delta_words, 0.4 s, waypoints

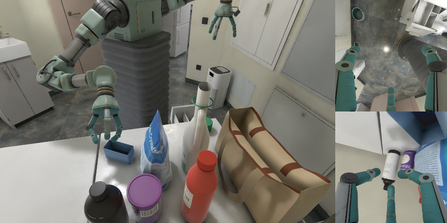R -195 419 393, 15 53 -83, 98 -21 4, 42, tips 0 -36 145, 22 12 142, -23 13 142. L 296 231 1020, 0 100 0, -54 0 -84, 142, tips 0 82 147, 71 -41 147, -71 -41 147. Camera 1432, 1 61 79, 100 -2 0

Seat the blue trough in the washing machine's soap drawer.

R left 10 down 17 away 22 tipaway 32 cw 2 open 39t500488502i520512504m480511504 L right 0 tipaway 0
